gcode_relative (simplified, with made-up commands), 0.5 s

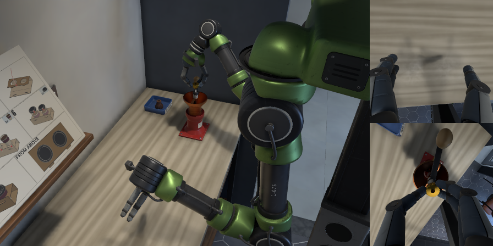R 553 -299 245, -5 -5 -100, -69 -72 7, 17, tips 0 -17 145, 12 17 146, -12 18 147. L 420 243 150, 38 3 -93, 9 -100 1, 126, tips 0 75 145, 12 -74 147, -12 -74 147. Base. Camera -71 783 976, 42 -68 -60, -85 -53 1

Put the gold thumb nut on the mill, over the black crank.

T1 G91 G1 X-1.5 Y0.1 Z-8.1 A0.0 B0.0 C0.0 S2.2
